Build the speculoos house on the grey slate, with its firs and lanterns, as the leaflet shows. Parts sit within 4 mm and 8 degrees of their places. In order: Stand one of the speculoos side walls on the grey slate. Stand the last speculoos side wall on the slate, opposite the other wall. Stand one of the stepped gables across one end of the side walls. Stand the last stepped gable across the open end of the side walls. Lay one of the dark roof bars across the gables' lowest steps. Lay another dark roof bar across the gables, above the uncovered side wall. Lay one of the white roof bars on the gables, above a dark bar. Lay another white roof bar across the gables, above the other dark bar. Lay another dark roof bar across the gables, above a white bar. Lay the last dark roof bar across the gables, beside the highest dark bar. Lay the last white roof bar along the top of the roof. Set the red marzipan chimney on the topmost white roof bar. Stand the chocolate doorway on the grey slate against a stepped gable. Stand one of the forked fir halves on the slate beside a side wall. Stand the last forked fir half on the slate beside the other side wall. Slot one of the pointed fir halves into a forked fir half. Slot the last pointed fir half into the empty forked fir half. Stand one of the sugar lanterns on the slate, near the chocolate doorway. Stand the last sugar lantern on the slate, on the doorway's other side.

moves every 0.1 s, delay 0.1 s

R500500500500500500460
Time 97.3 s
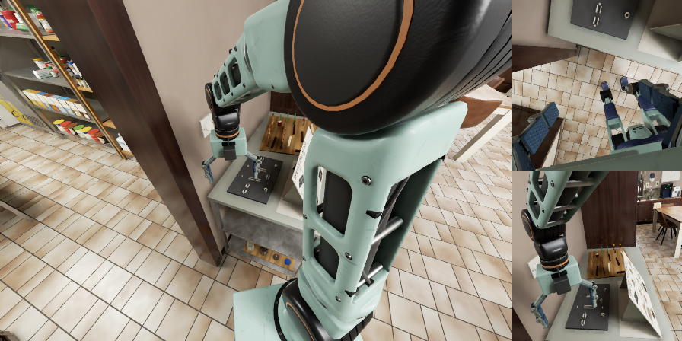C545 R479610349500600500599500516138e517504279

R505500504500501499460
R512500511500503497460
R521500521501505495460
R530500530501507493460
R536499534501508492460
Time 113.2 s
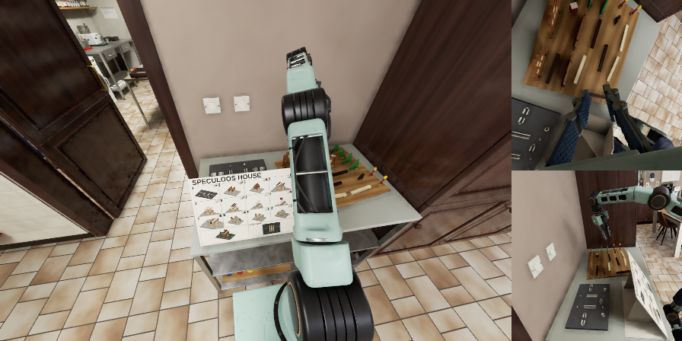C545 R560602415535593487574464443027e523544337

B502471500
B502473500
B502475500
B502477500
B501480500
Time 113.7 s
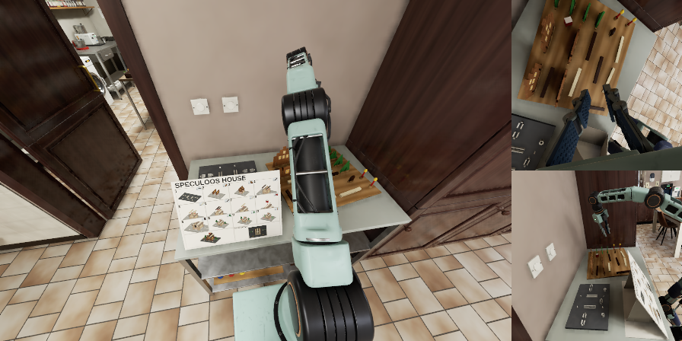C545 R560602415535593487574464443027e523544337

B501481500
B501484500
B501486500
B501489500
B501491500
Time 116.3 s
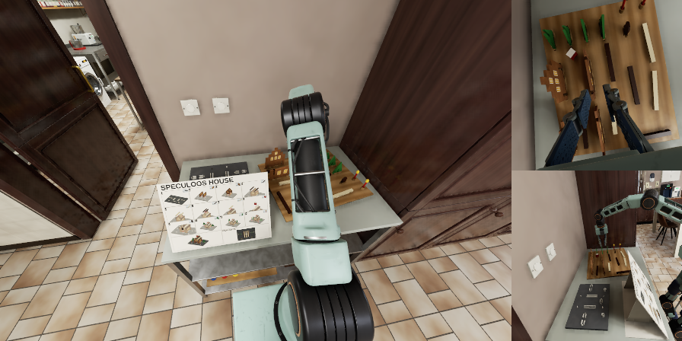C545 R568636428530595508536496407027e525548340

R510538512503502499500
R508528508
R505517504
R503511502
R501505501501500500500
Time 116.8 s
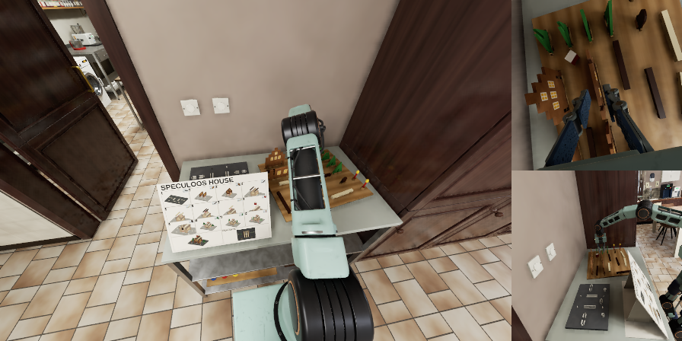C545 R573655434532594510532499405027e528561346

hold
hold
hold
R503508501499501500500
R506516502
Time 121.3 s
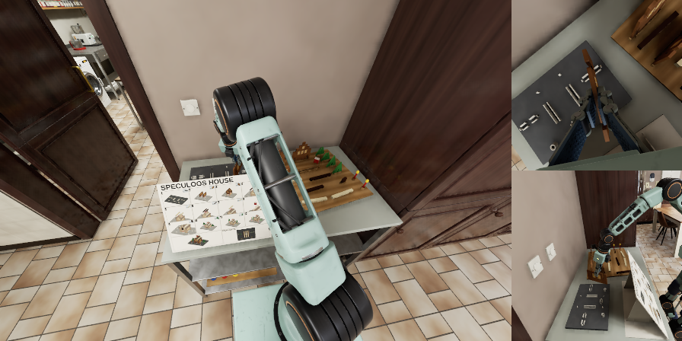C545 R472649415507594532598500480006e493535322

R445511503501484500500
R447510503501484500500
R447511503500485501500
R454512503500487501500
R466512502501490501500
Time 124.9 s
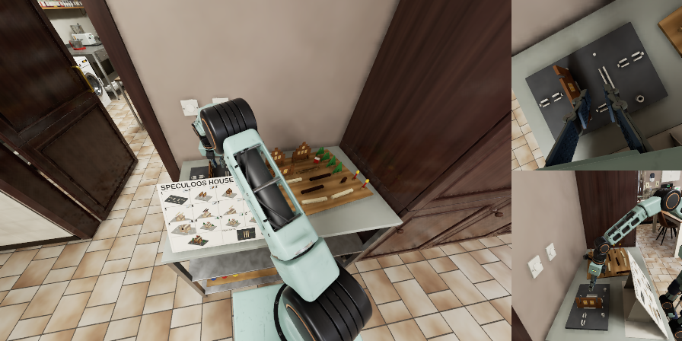C545 R452652416503595530600499492027e485545325

R546500503497519500500
R545500503498519500500
R545500503498519501500
R545500502498519501500
R546500502498519501500
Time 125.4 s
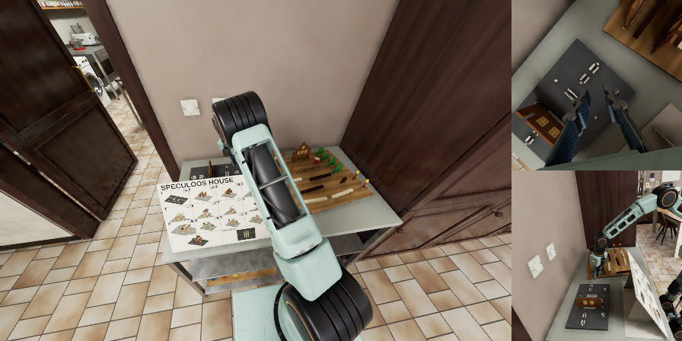C545 R477652417512597523591499458027e491542327

R545500503498519501500
R545500503498519501500
R545500503498519501500
R546500502499519501500
R546500503499519502500
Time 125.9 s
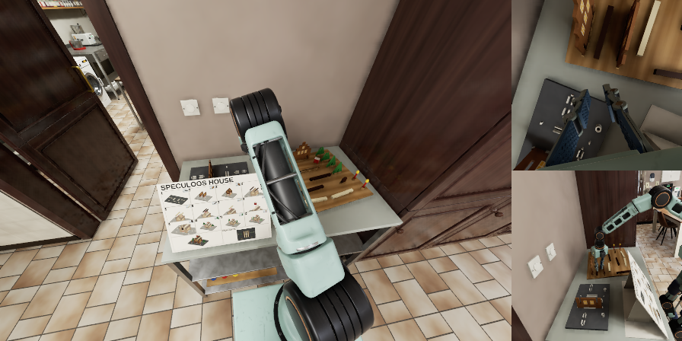C545 R501652419516598515570499428027e499543331

R546500503499519502500
R545501503499519502500
R541502502499517501500
R536504503499514501500
R525506502499510501500
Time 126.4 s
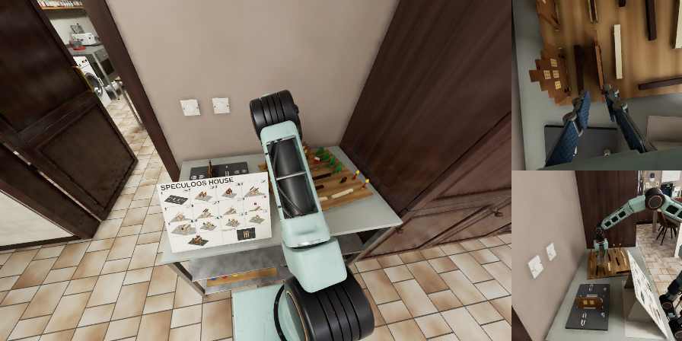C545 R525653420517598507541500409027e509545336

R516506501500506500500
R506505500
hold
R500501500500500500500
R500500500
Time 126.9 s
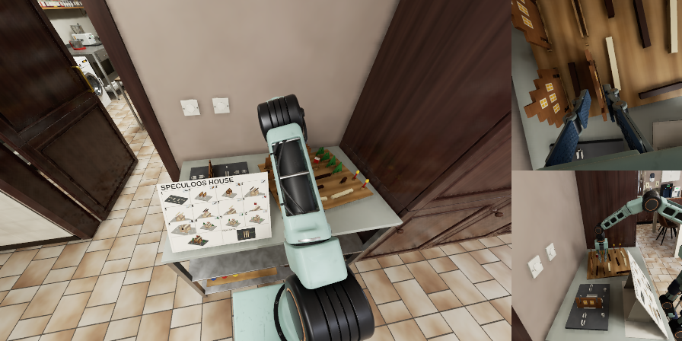C545 R533655421517599505531499405027e512548339

hold
R501504501
R503512501
R504519501
R504522501
R502519501
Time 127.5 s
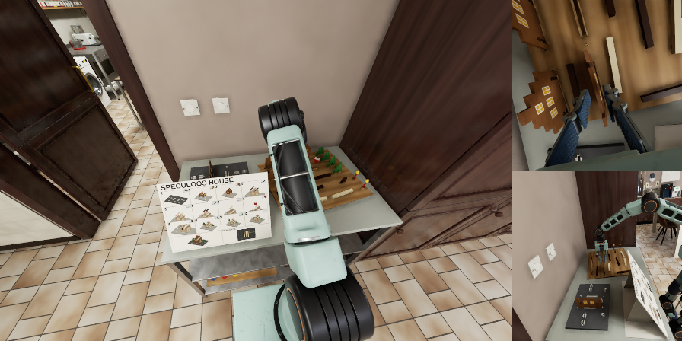C545 R534660421517599504531499405027e513551340

R501514501
R501508500
hold
hold
hold
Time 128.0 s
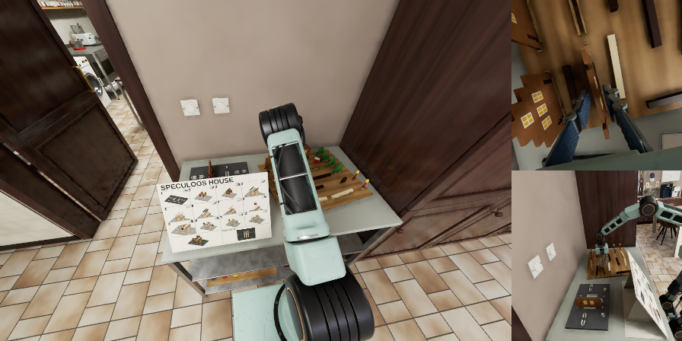C545 R535666421517599505531499405027e513554342

R500500501500500500473
hold
hold
hold
hold
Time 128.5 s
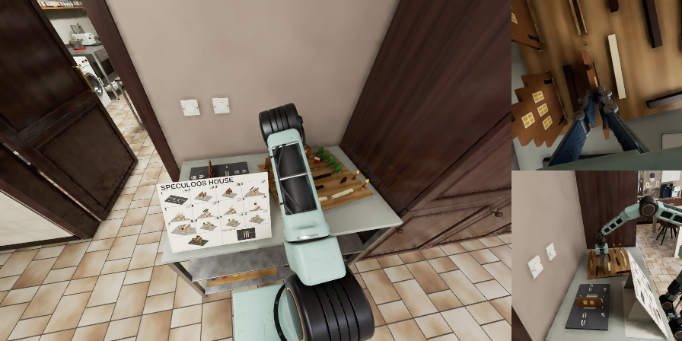C545 R535666421517599505531499405006e513554342

hold
hold
hold
R499491499
R496483498500498500500
R486483495500492500500
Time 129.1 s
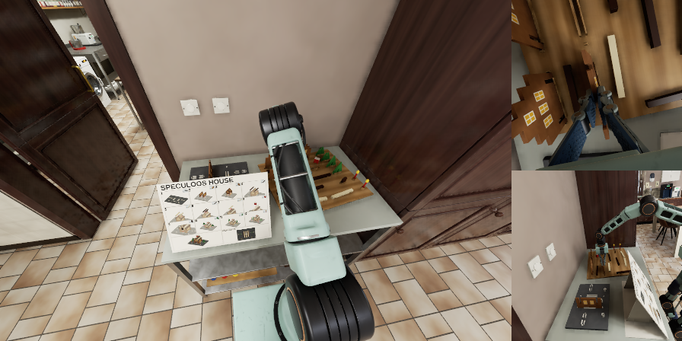C545 R535664421517598505532499405006e513553341

R474490491500486500500
R467494489500482500500
R465496488500481500500
R465497488499481500500
R463498488499481500500
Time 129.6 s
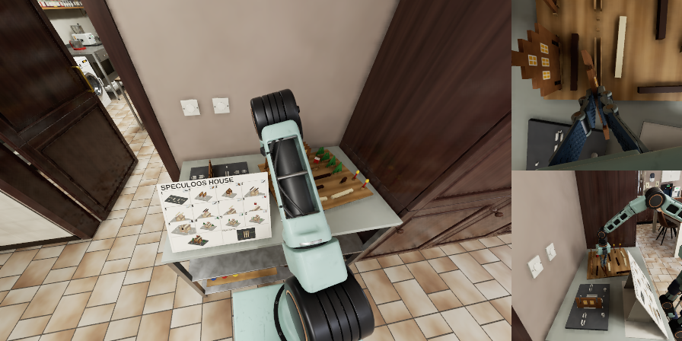C545 R520660416514598510558500418006e508544335

R462497490499481501500
R462498492500481501500
R462498496500481500500
R460498498500481500500
R460497502500481500500
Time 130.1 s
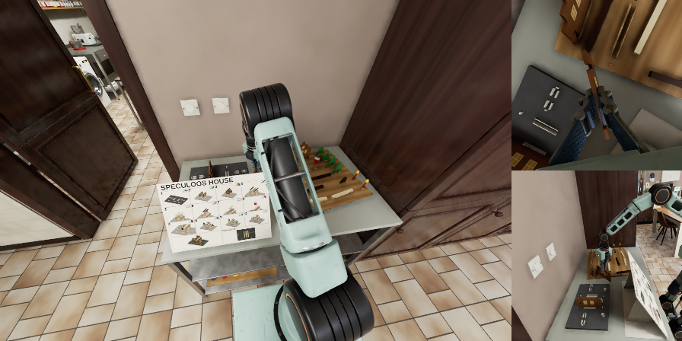C545 R499658412510599514583499444006e503540330

R461498504500481500500
R462498507500481501500
R463498509500481501500
R464498511500481500500
R463499512500481500500
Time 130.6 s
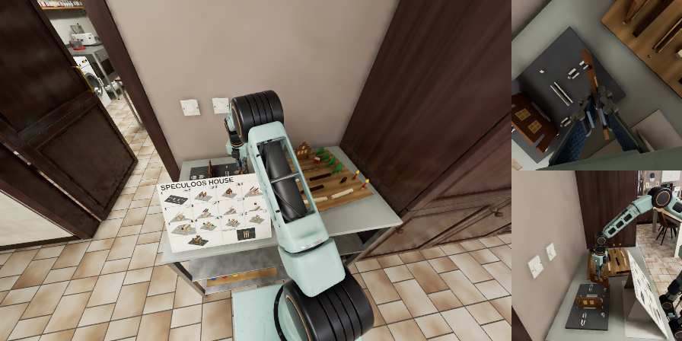C545 R478657415504599516597500477006e499543331

R464499512501481501500
R466499511501481501500
R470501510500483501500
R476504508500487500500
R485506505501492500500
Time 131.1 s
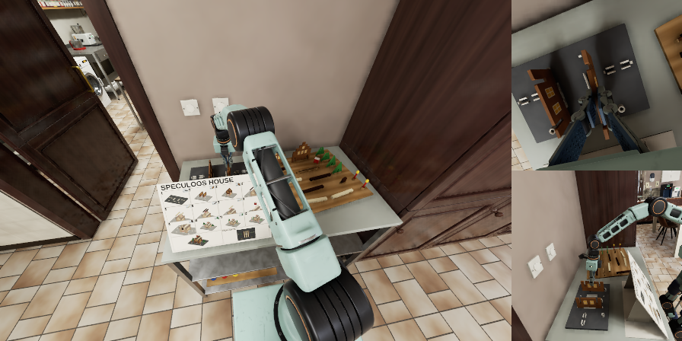C545 R460657421498599516599500511006e495553336

R492505503501496501500
R497503501
hold
R500499500500500500500
R500499500
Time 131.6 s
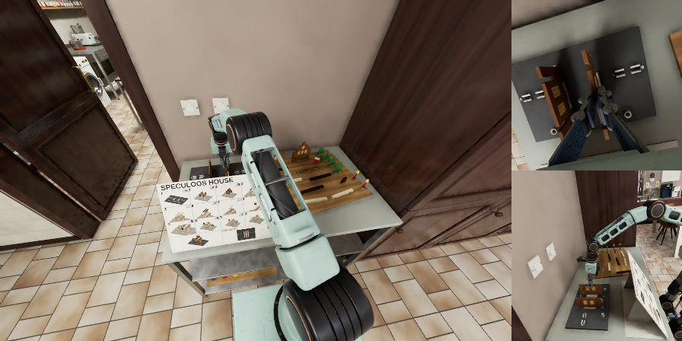C545 R457659422497599516599500517006e494556337

R500501500
R500506500
R500510500500499499500
R500511500
R500510500500500500500
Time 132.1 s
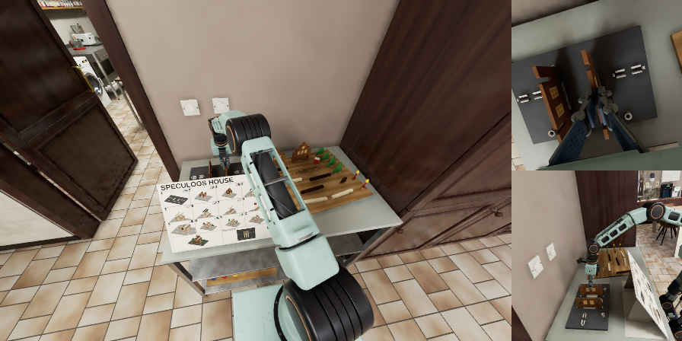C545 R457662422498599516598500518006e493558337

R500508500
R500507500
R500505500
hold
hold
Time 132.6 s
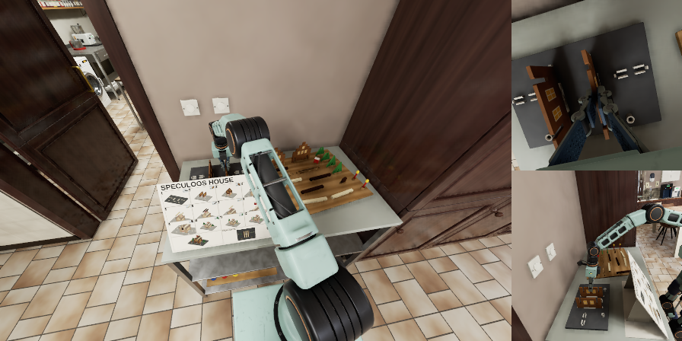C545 R457665422497599517598500517006e493560338

R500501500500500500515
hold
hold
hold
R500495499
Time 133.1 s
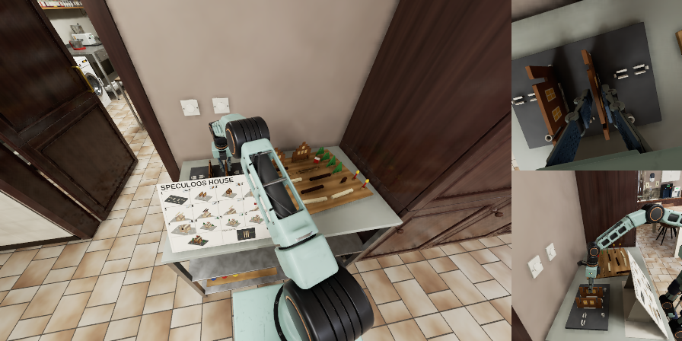C545 R457666422497599517598500517021e493560338

R501486497
R503477497
R506473499
R514475502501500500540
R523478505502499500540
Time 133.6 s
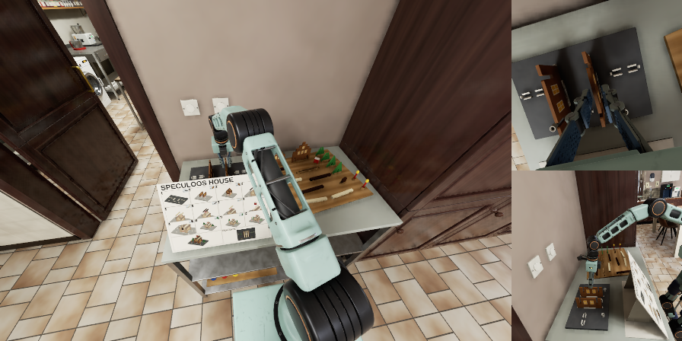C545 R459656421497598517598500517021e495554336

R534480508503498501540e525478497
R544481511505498501537e530477497
R550483512505499501500
R549485511505499501500
R551485513505498501500
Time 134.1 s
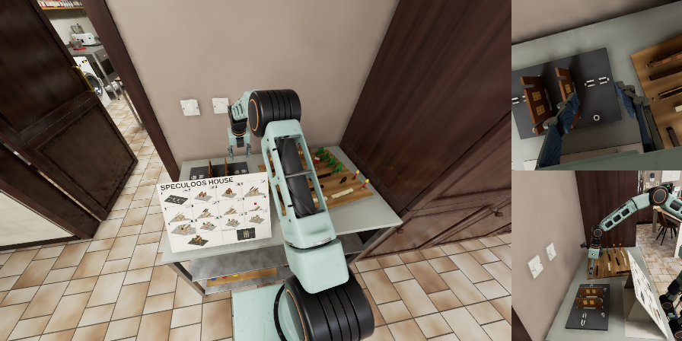C545 R480646426495597525598500520072e507542334

R551486512505498501500
R551488512505498501500
R551490512505498501500
R552491513505499501500
R551494512505499501500
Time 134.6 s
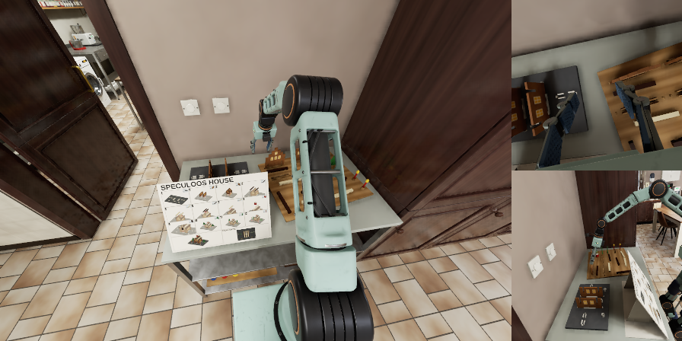C545 R508639433492594534597500524072e524535331

R552495513506498501500
R553497513506498501500
R552499512505499502500
R553501513505498502500
R553503512505498501500
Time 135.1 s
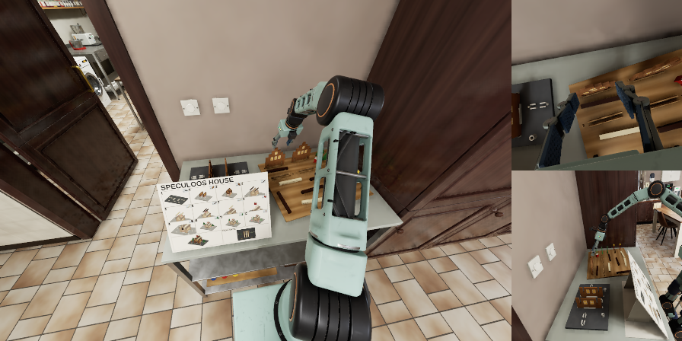C545 R536637440488590543596500527072e542536331

R552504512506499501500
R551504512506499502500
R551505512506498502500
R547506512505498501500
R538507511504499501500
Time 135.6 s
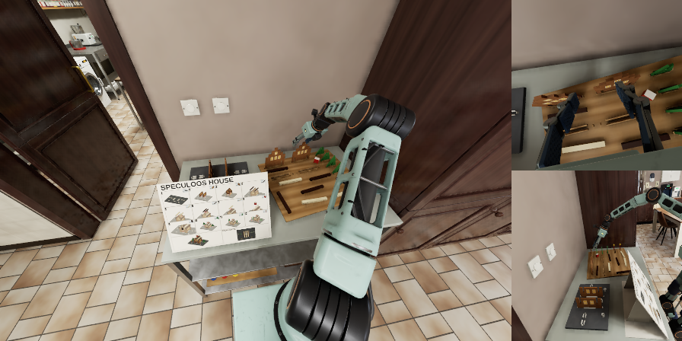C545 R564640447484585551595500530072e562546331

R525507510503500501500
R512507507502500501500
R505505505
R501502502
hold
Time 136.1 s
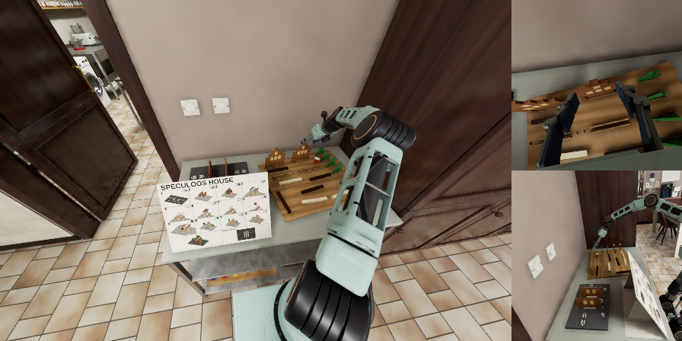C545 R574643451482582554595501531072e569555332

hold
hold
R498505504
R496510508500499499500
R495515511
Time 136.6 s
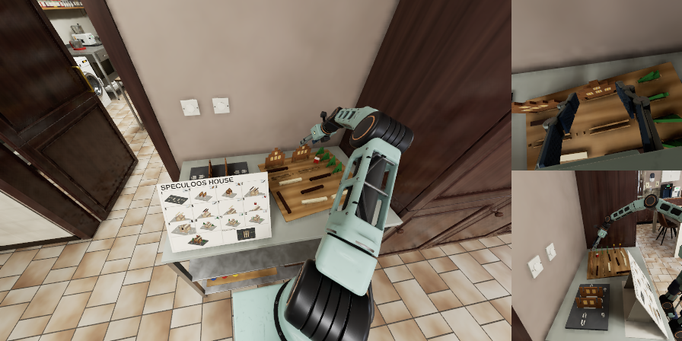C545 R573644452482582554595500531072e569556333

R495517511
R497516510
R497513509
R498510507
R499507504
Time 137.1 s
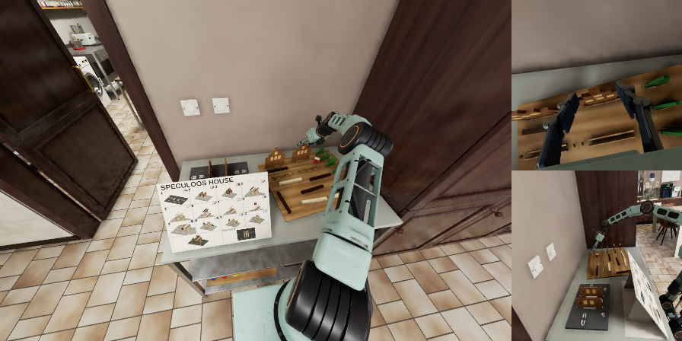C545 R571652457482583553595500532072e567565338

R499503502
hold
hold
R500500500500500500474
hold
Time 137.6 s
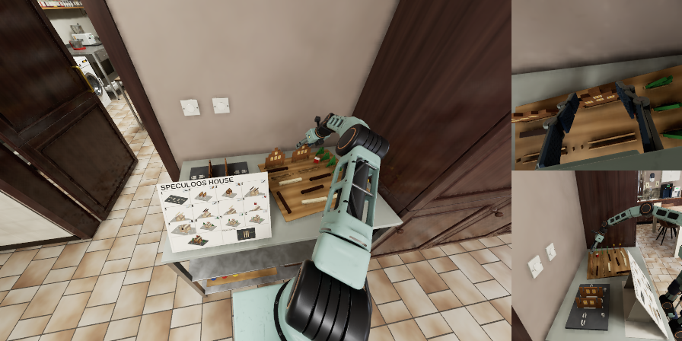C545 R571653458482582554595500532072e566567339

hold
hold
hold
hold
hold
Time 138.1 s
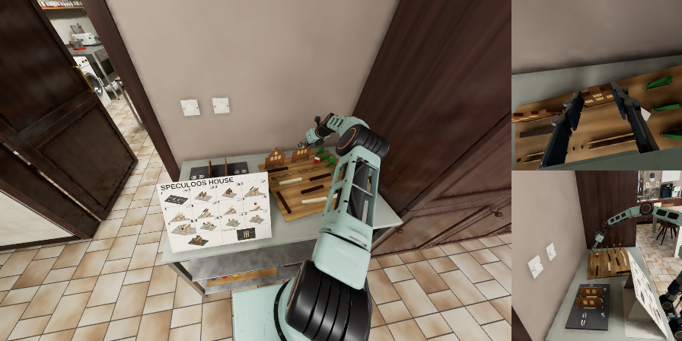C545 R571653458482582554595500532053e566567339

R500500500500500500490
hold
hold
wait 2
R499491500
R496483500
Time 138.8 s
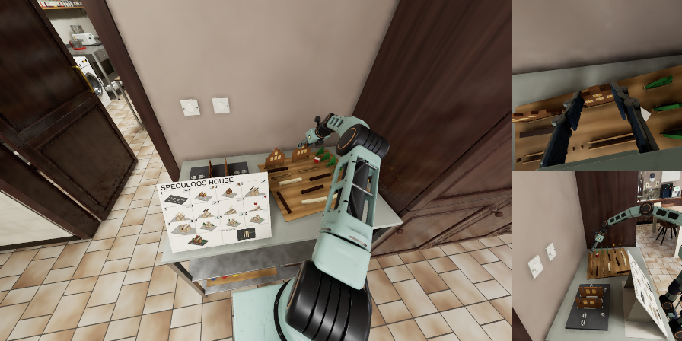C545 R570653458482583554595500532053e566567339

R481480500500501500500
R464484501
R452486502500502500500
R448488502
R446489502500501500500
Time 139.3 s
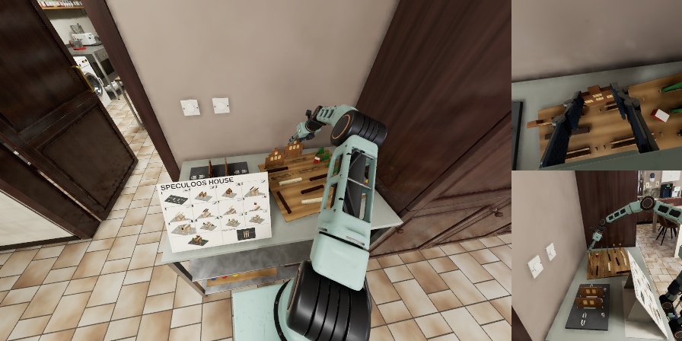C545 R554644459483582554596500530053e559557338

R447489501500502500500
R447489500500502500500
R446489499
R447490497500502500500
R448489496
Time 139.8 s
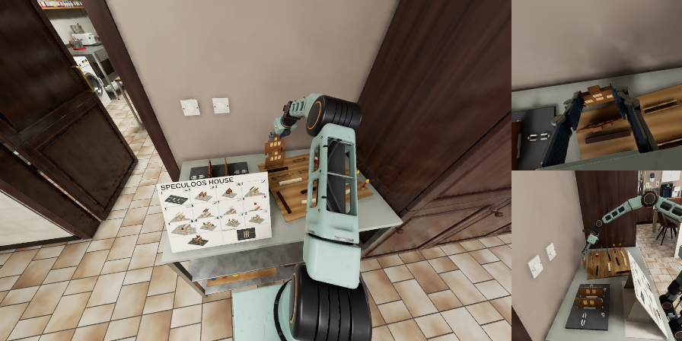C545 R525638459485582555596500527053e542548339

R448489493500502500500
R447489491
R447489488500501500500
R449489486500502500500
R449490484500502500500
